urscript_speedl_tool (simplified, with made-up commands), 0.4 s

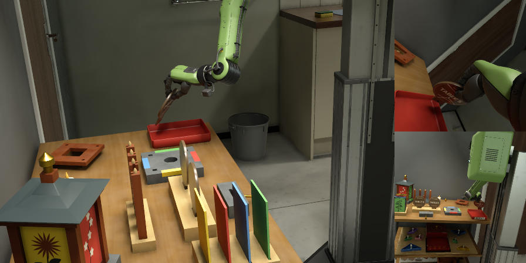R -109 454 1536, -43 77 47, -75 -60 28, 1, tips 15 38 124, 24 53 126, 7 54 125, -10 42 56. Camera 603, -2 36 93, 100 6 0

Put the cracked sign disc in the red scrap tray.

speedl(in_tool([0.015, -0.042, 0.053, 0.16, -0.05, 0.03]), a=5)
rq_move(255)
set_thumb([-0.001, -0.022, 0.010])
set_index([0.005, 0.011, 0.006])
set_middle([0.002, 0.007, 0.004])
set_ring([0.000, 0.002, 0.000])
